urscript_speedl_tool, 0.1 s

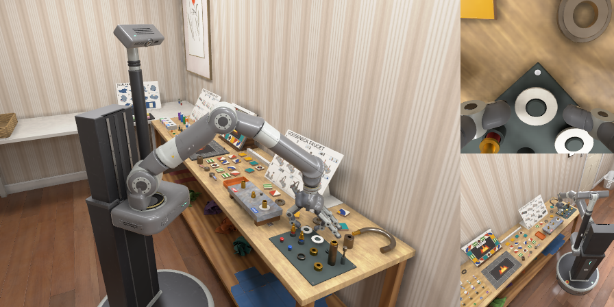R 311 796 1088, 0 100 0, 94 0 -34, 53, tips 0 -39 161, 30 125 157, 0 37 163, -30 124 157. Base. Camera 822, -1 39 92, 100 1 0

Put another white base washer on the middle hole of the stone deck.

speedl(in_tool([0.001, 0.004, 0.027, 0.00, 0.00, 0.00]), a=5)
rq_move(166)
set_thumb([0.000, 0.000, 0.000])
set_index([0.000, 0.000, 0.000])
set_middle([0.000, 0.000, 0.000])
set_ring([0.000, 0.000, 0.000])
set_base([0.000, 0.000, 0.00])
